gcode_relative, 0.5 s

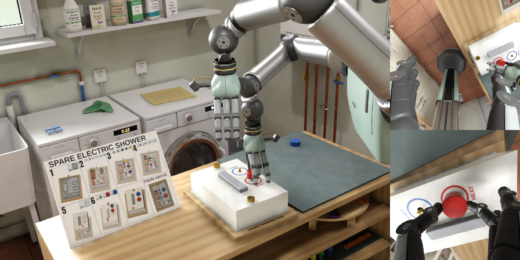R 396 -320 139, 0 3 -100, -29 96 2, 39, tips 0 -30 144, 23 80 145, 0 27 146, -23 78 145. L 483 -29 440, 0 0 -100, 0 -100 0, 126, tips 0 76 145, 23 -74 147, 0 -74 147, -23 -74 147. Base. Camera 482 1117 903, 7 -92 -38, -100 -5 -6

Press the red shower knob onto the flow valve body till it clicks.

T1 G91 G1 X-0.4 Y-0.2 Z-3.3 A0.0 B0.0 C0.0 S24.6
